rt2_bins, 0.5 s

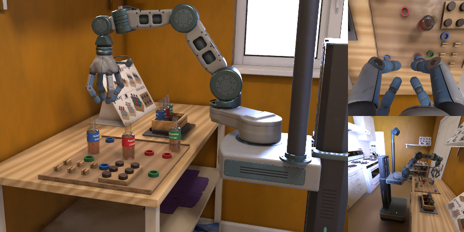R 628 -15 1009, 0 0 -100, 69 72 0, 37, tips 0 -28 157, 28 0 157, 0 28 158, -28 0 157. Base. Camera -69 1365 1331, 29 -93 -25, -95 -30 1

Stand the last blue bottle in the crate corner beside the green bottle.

0 144 169 112 128 128 128 195 128 128 128 128 128 128 128 128 128 128 128 128 128 128 128
